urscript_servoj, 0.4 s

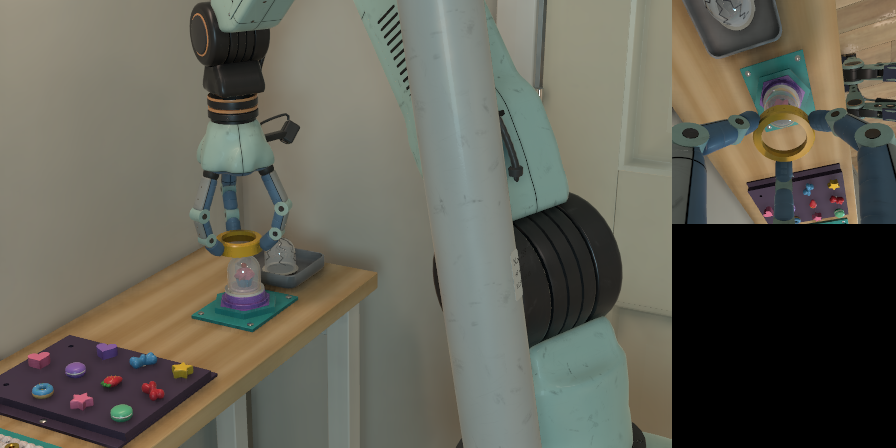R joints 30 18 101 6 52 -167, 404 -233 100, -1 0 -100, -69 72 1, 51, tips 0 -33 146, 29 17 146, -29 17 146. Torso joints 216. Base. Camera -307 842 581, 44 -83 -34, -88 -47 -1
servoj([0.5160, 0.3209, 1.7623, 0.1096, 0.9160, -2.9091])
rq_move(163)
set_thumb([0.000, -0.033, 0.146])
set_index([0.029, 0.017, 0.146])
set_middle([-0.029, 0.017, 0.146])
set_torso([0.216])
set_base([0.000, 0.000, 0.0000])

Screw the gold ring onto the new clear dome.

servoj([0.5302, 0.3285, 1.7516, 0.1073, 0.9160, -2.9086])
rq_move(189)
set_thumb([0.000, -0.019, 0.141])
set_index([0.008, 0.006, 0.138])
set_middle([-0.009, 0.006, 0.138])
